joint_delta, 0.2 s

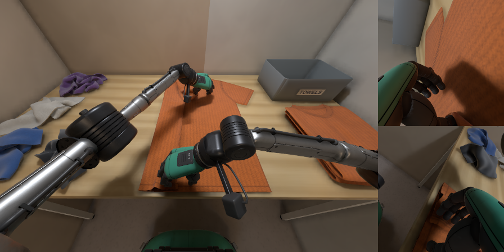R joints 76 45 -76 136 74 -61 -3, 311 25 27, 0 2 -100, 1 100 2, 45, tips 15 17 124, 21 77 125, 4 77 125, -13 77 122, -28 80 109. L joints 85 -5 -54 31 72 -44 -77, 764 -71 26, 58 1 -82, -9 99 -5, 46, tips 15 -16 124, 21 -77 125, 4 -77 125, -12 -77 122, -28 -80 109. Torso joints 162. Base. Head 0 34. Camera 188 0 401, 67 0 -74, 0 -100 0

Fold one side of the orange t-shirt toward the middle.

R502499502500502498501499t500501500i500500500m500499500r500499500l500498500 L499504499509497498506498t500498500i500501500m500501500r500501500l500502500 B500500500
